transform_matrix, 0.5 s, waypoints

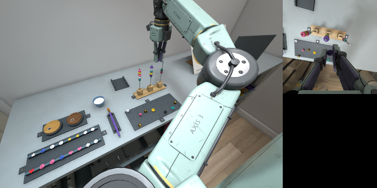R 672 -364 239, 0 1 -100, 20 -98 -1, 14. Base. Head -28 45. Camera 228 -38 524, 63 -33 -71, -46 -89 0
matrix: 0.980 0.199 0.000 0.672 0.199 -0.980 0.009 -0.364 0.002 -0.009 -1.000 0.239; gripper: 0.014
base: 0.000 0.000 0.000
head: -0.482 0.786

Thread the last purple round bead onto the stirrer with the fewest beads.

matrix: 0.978 0.208 0.004 0.696 0.208 -0.978 -0.003 -0.420 0.003 0.003 -1.000 0.239; gripper: 0.009
